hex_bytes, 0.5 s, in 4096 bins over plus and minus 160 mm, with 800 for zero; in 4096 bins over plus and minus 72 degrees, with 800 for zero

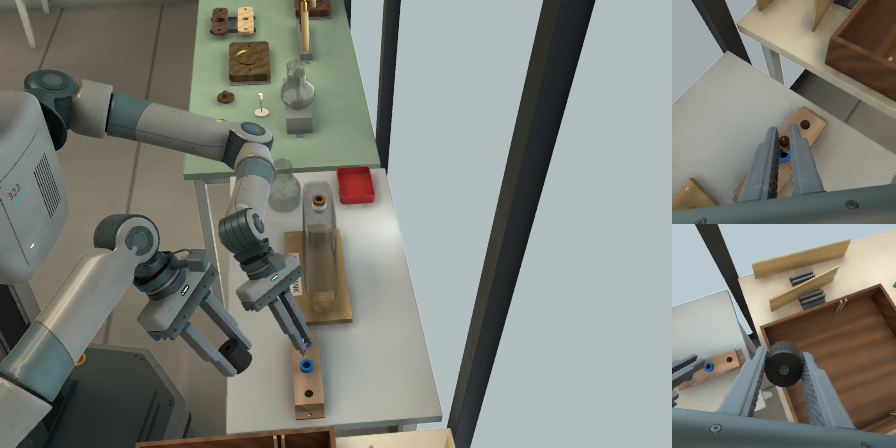R -150 908 650, 51 85 -14, -38 8 -92, 40. L -55 1136 851, 44 81 -38, -65 0 -76, 13. Camera 1272, 1 69 72, 100 -1 0

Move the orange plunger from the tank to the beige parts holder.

800801800800800800C718558978DC800800800EE4
